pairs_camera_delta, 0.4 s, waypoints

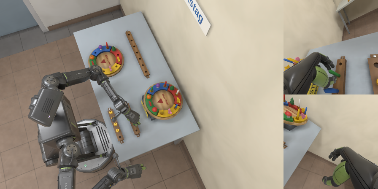R -36 457 1407, 4 34 94, 97 -23 4, 60, tips 15 9 125, 24 84 126, 6 84 125, -10 40 66, -21 39 60. L -59 205 1672, 4 38 92, -84 -49 24, 24, tips 15 -28 124, 24 -66 126, 6 -66 125, -10 -40 66, -22 -39 59. Base. Camera 1712, 1 -36 -93

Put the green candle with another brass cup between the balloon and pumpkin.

R: position x=+0 y=+0 z=+0 rotation rx=-0.1 ry=+0.0 rz=+0.0 grip=+1 thumb thumb_x=+0 thumb_y=+0 thumb_z=+0 index index_x=+0 index_y=+0 index_z=+0 middle middle_x=+0 middle_y=+1 middle_z=+0 ring ring_x=+0 ring_y=+0 ring_z=-1 little little_x=+0 little_y=+0 little_z=+0 | L: position x=-1 y=+0 z=+4 grip=+1 thumb thumb_x=+0 thumb_y=+0 thumb_z=+0 index index_x=+0 index_y=+0 index_z=+0 middle middle_x=+0 middle_y=-1 middle_z=+0 ring ring_x=+0 ring_y=+0 ring_z=-1 little little_x=+0 little_y=+0 little_z=+0
